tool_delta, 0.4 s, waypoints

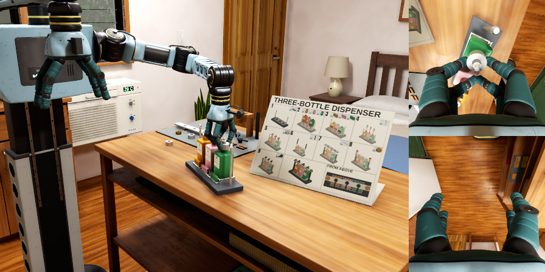R -275 165 777, 0 100 0, 74 0 67, 112, tips 19 -66 131, 19 66 131, -19 66 131, -19 -66 131. L 53 400 1169, 0 100 0, -67 0 -74, 24, tips 19 20 130, 19 -20 131, -19 -4 126, -19 5 126. Base. Camera 548, 0 31 95, 100 -1 0

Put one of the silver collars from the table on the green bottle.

R500500500500500500500 L508484501500501616485t500471485i500545470m500527479r500472480 B500500500
